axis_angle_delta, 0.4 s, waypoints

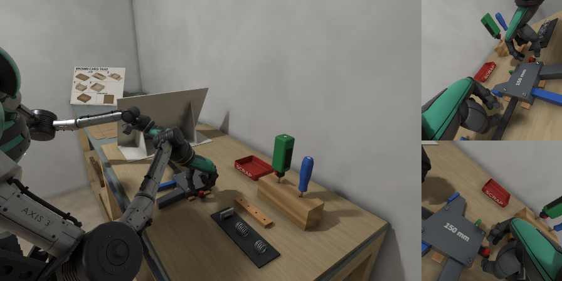R 516 -60 59, 0 1 -100, 100 0 0, 36, tips 15 21 124, 24 72 125, 6 72 125, -10 40 66, -22 39 60. L 514 134 81, 21 -16 -96, -76 59 -27, 11, tips 16 -30 125, 24 -53 126, 6 -59 125, -10 -40 66, -21 -39 60. Base. Camera 188 -630 508, 50 77 -40, 84 -54 0

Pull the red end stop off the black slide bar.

right position: -0.2 -0.2 -1.6; gripper: 3.6; thumb: 0.0 0.0 0.0; index: 0.0 0.0 0.0; middle: 0.0 -0.1 0.0; ring: 0.0 0.0 0.0; little: 0.0 0.0 0.0
left gripper: 0.0; thumb: -0.1 -0.9 0.0; index: 0.0 0.3 0.0; middle: 0.0 0.8 0.0; ring: 0.0 0.0 0.0; little: 0.0 0.0 0.0
